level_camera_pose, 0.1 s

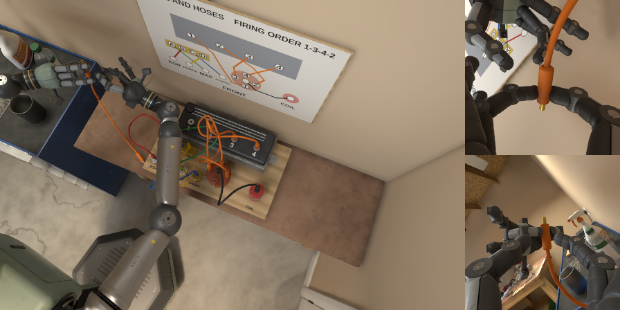R -412 930 556, -85 -35 41, 11 64 76, 27, tips 0 -23 145, 23 102 129, 0 21 146, -23 102 129. L -463 923 576, 91 17 38, -40 61 68, 9, tips 0 16 129, 23 -79 145, 0 -11 130, -23 -78 145. Base. Camera 1309, 0 96 29, 100 0 0
R397732389415465541511564576027t500500500i500500500m500500500r500500500 L384731394591517538460561568009t500500500i500500500m500500500r500500500 B500500500

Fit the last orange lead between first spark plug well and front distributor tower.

R397733389416465541511564576027t500500499 L385730394591517538460561568000t500492496m500513493
